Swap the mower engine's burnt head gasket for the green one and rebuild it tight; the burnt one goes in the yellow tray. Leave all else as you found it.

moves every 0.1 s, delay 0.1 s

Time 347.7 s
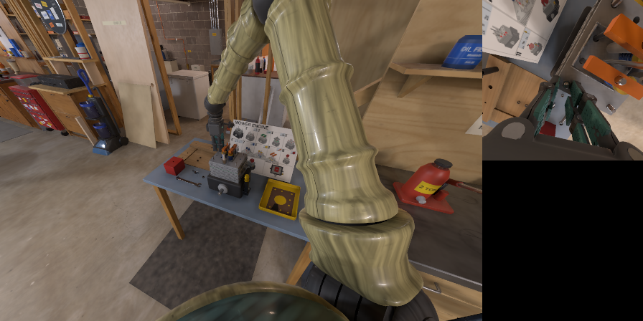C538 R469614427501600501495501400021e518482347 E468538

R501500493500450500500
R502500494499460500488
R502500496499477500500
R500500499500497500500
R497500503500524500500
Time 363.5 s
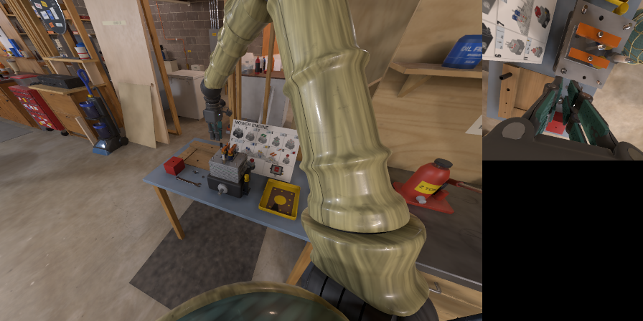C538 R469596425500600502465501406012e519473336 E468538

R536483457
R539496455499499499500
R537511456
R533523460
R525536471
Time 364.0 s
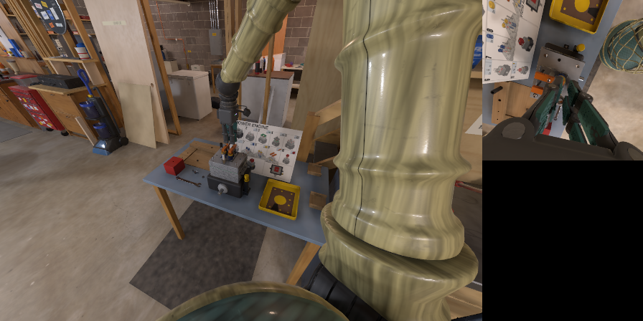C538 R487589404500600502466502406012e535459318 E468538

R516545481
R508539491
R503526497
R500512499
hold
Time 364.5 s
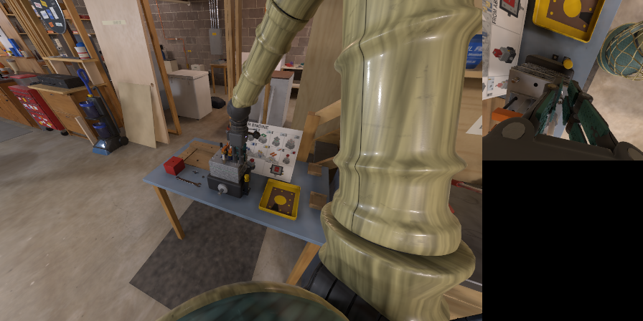C538 R497609393500600501466501406012e535461322 E468538

hold
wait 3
R500500500
R500502500
R500504500
R500505499
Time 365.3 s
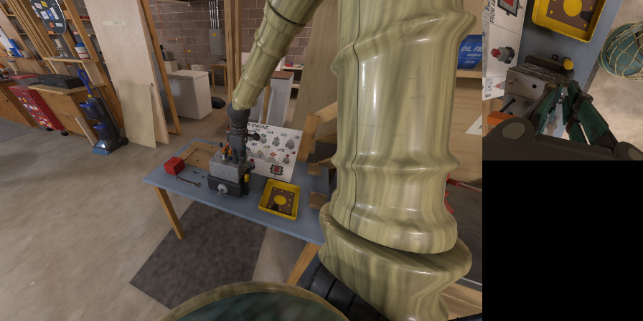C538 R497610393500600501466501406012e535462323 E468538

R500505499
R500505500
R500505500
R499504500
R499504499
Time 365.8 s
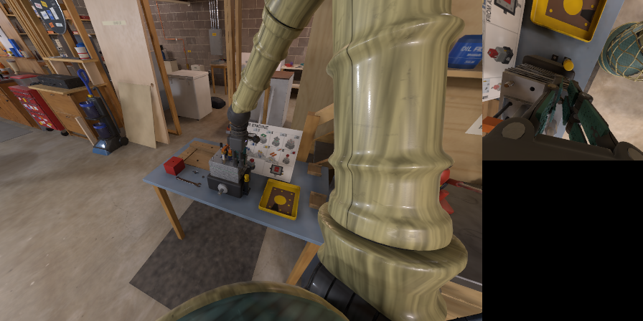C538 R497613393500600501466501406012e534463325 E468538

R500500500
hold
hold
hold
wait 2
R498500497500525500500
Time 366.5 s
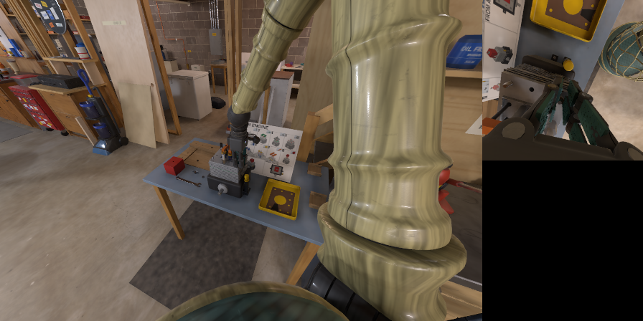C538 R497613393500600501466501406012e534463325 E468538

R496500495499550500500
R494500495499558500500
R493499496500556500500
R494499498500544500500
R496499499500526500510
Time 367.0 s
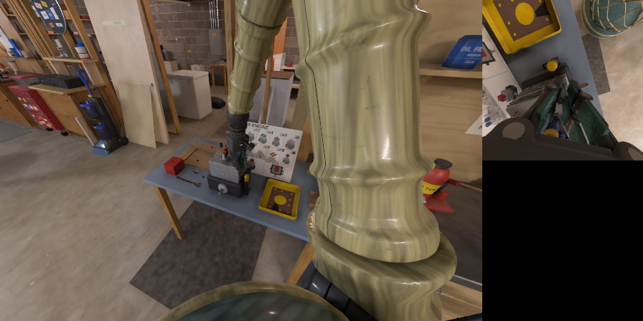C538 R495613391500600500409500459012e515462317 E468538

R501499501500490500500
R505500502500458500500
R507500504500444500500
R507500505500441500500
R504500506500441500500
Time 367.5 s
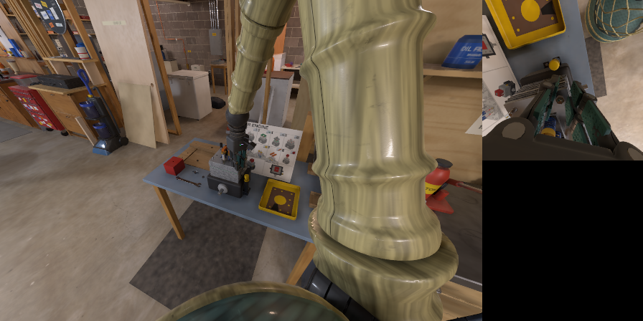C538 R495613391500600500426500433022e522462320 E468538

R502500507500442500500e547508521
R501500508500442500500
R499500507500443500500
R498500506500450500500
R498500505501460500487
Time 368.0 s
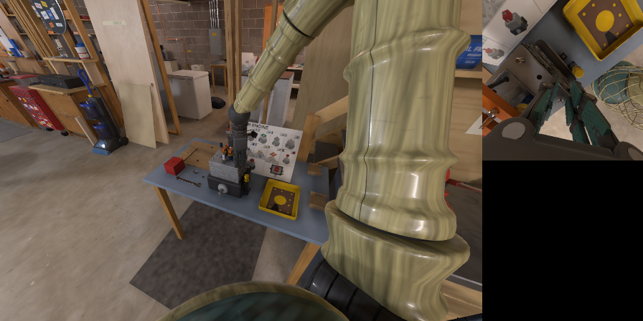C538 R497613395500600500517500402022e549467333 E468538

R498500502501478500500
R499500499500498500500
R500500496500524500500
R501499493500547500500
R500499492500557500496
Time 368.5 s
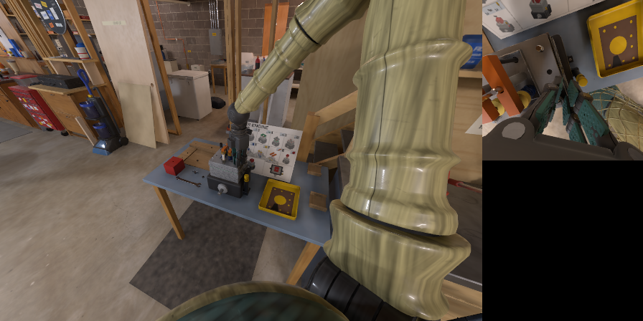C538 R496614396500600501548500413012e554469335 E468538

R498499492500559500500
R497499492500560500500
R495499493500560500500
R493499495500559500500
R492499496500557500500
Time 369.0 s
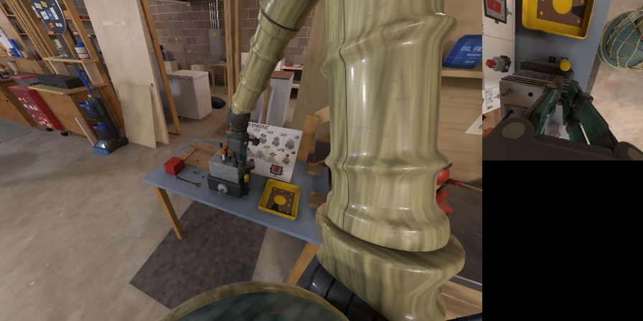C538 R497614392500600501453501412012e528462323 E468538

R492498498500551501500
R494498500501537501510
R499499502501499500509
R504499503500461500500e531498512
R508500504500444500500
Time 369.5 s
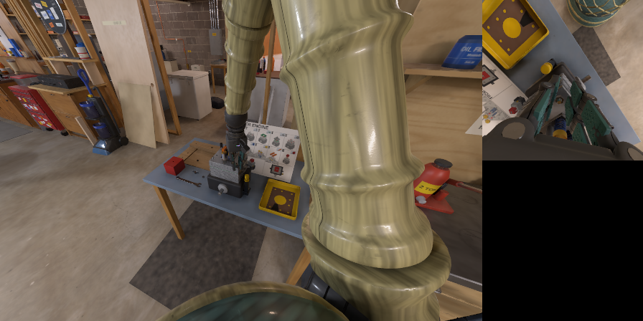C538 R495614391501600501405501469022e512463317 E468538

R507501505500441500500
R503500506500442500500
R502500507500442500500
R501500507500442500500
R500500507500443500500
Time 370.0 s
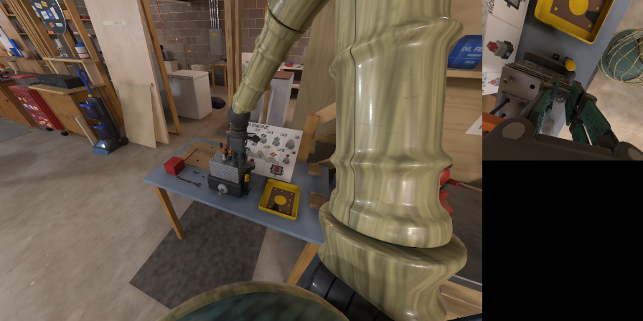C538 R497614394500600500484500401021e539464328 E468538

R498500506500450500500
R497500505500460500488
R498500503500478500500
R500500500500498500500
R501500497501525500500
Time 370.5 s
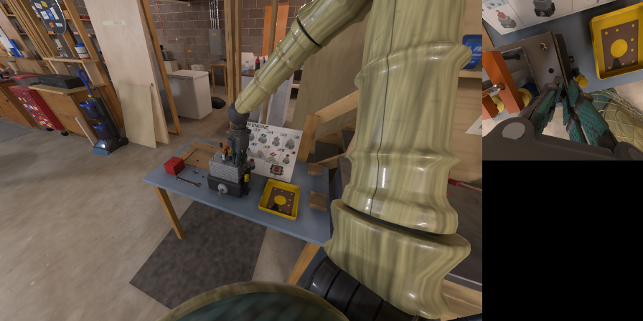C538 R496614397500600500561500421013e558472337 E468538

R502500494501548500500
R501499492500558500496
R499499492500559500500
R497499492500559499500
R496499493500559500500
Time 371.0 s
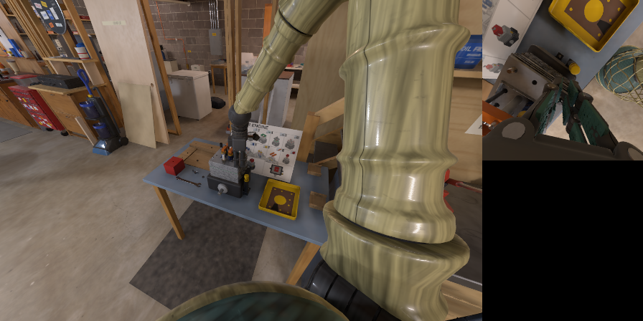C538 R497614394500600501485501401012e540464328 E468538

R494499494499559500500
R493499495499558500500e445499479
R493499497500551500500
R494499499501540500500
R496499500500523500500
